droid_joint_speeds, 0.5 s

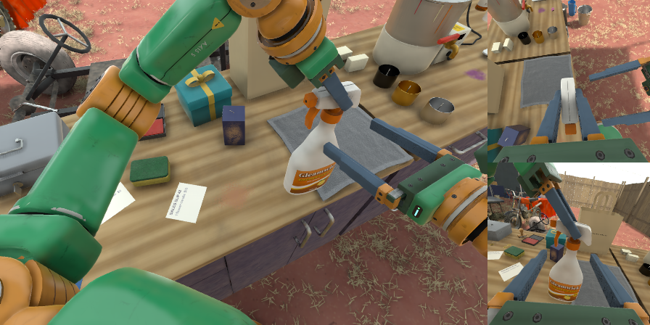R joints 26 53 -23 137 -121 44 8, 411 -41 286, 63 74 -24, 77 -64 5, 80. L joints 85 22 -48 94 -107 92 17, 460 2 315, 43 -48 -77, -73 -68 1, 24. Torso joints 849. Camera 124 25 567, 54 21 -81, 36 -93 0

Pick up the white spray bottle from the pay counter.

[0.02, -0.02, -0.02, -0.01, -0.01, 0.01, 0.00, 0.00, 0.00, 0.00, 0.00, -0.01, -0.01, -0.01, -0.01, 1.00, 0.000]
